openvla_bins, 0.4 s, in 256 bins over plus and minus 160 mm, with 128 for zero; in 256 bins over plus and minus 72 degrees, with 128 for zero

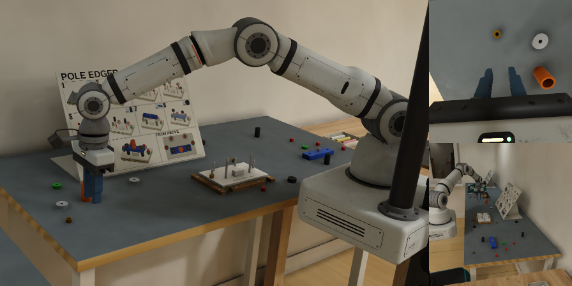R -280 119 1302, -8 94 33, -63 -30 72, 27. Base. Camera 614, 8 -94 -33

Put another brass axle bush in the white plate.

99 142 107 128 128 128 62 128 128 128
